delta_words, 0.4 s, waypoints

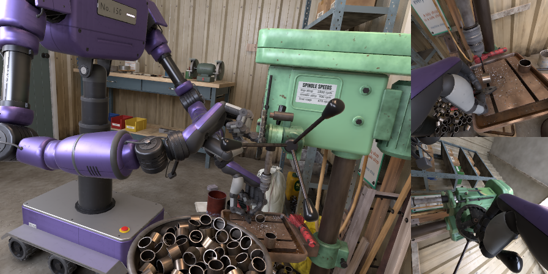R 188 211 829, 98 15 -11, 19 -74 65, 0, tips 37 77 140, 30 83 218, 11 76 130, -17 70 116, -39 68 105. L 233 607 1056, 5 95 -32, -99 0 -15, 6, tips 29 -58 197, 31 -103 199, 11 -76 130, -17 -70 116, -37 -68 104. Camera 612, 2 25 97, 100 -9 0

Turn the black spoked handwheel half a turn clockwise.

R right 2 down 1 near 2 tipaway 0t500500500i500501500m500500500r500500500l500500500 L right 0 close 6t501495497i501506496m500500492r500500493l501500495
